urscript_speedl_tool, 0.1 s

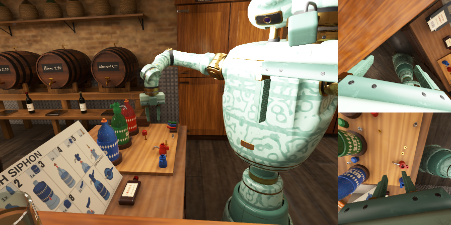R -88 328 876, -1 100 1, 98 1 21, 38. L 191 122 273, 0 100 0, -56 0 83, 110. Base. Camera 531, -1 33 95, 100 4 0

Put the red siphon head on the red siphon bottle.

speedl(in_tool([-0.065, 0.077, 0.178, -0.03, 0.00, -0.36]), a=5) # right
rq_move(166) # right
speedl(in_tool([0.000, 0.000, 0.000, 0.00, 0.00, 0.00]), a=5) # left
rq_move(0) # left
set_base([0.000, 0.000, 0.00])
